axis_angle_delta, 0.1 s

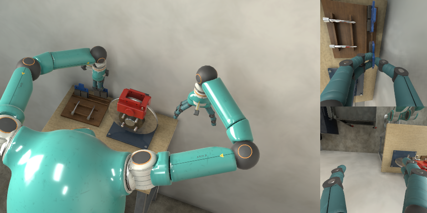R 359 -366 351, 0 0 -100, 0 100 0, 126, tips 0 -75 146, 12 74 147, -12 74 147. L 603 85 130, 17 1 -99, 98 -6 17, 0, tips 0 9 145, 12 -9 147, -12 -8 147. Base. Camera -690 -316 1612, 64 5 -76, 21 -97 11

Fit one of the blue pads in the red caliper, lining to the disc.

right position: 0.0 0.0 0.0
left position: -0.9 -0.3 3.8; rotation: -0.47 0.88 -0.01 1.0; thumb: 0.0 -1.3 -0.6; index: 0.0 0.9 -0.4; middle: 0.0 1.1 -0.4
